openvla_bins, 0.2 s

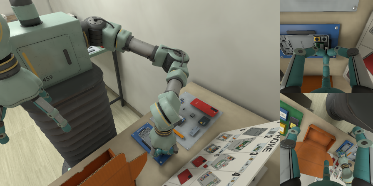R -261 70 403, 4 75 67, 75 -46 48, 142, tips 0 -82 147, 71 41 147, -71 41 147. L 85 235 615, 5 75 66, 95 18 -27, 4, tips 0 11 133, 10 -6 133, -6 -4 132. Base. Camera 608, -4 -75 -66

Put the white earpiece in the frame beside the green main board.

128 128 128 128 128 128 255 128 128 128 128 128 128 128 128 128 128 130 130 128 129 129 0 128 128 128 128 128 128 128 128 128 128 128 128
